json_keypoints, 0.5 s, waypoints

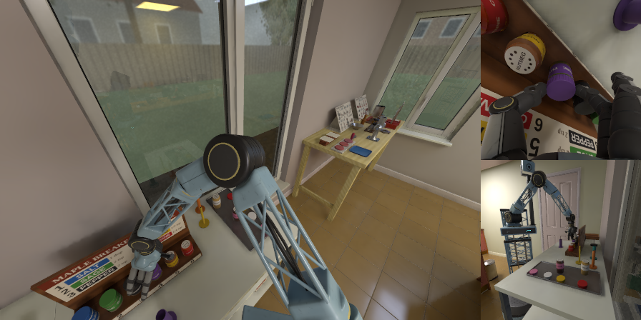R 270 668 118, -4 23 -97, -100 -4 3, 48, tips 0 -37 175, 30 100 175, 0 35 177, -30 95 176. Base. Camera 27 219 929, 81 14 -57, 17 -99 0
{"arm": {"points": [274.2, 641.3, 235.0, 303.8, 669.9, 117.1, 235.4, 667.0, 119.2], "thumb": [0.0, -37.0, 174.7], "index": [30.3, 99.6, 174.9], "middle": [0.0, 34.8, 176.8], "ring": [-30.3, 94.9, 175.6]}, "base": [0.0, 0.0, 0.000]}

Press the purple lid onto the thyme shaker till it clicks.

{"arm": {"points": [274.5, 641.9, 243.5, 296.2, 669.9, 125.8, 242.6, 667.6, 127.6], "thumb": [0.0, -12.8, 167.6], "index": [30.3, 94.9, 175.6], "middle": [0.0, -3.1, 163.1], "ring": [-30.3, 94.6, 175.7]}, "base": [0.3, 0.0, 0.000]}
